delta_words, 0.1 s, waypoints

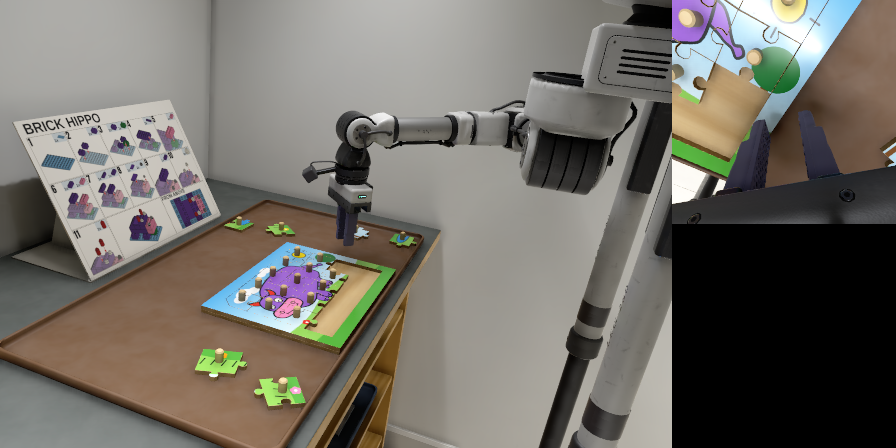R 61 417 1043, 1 100 1, -40 0 92, 27. Base. Camera 482, 4 35 94, 99 -10 0

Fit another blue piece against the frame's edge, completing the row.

R right 25 up 1 away 125 ccw 49 B499500500
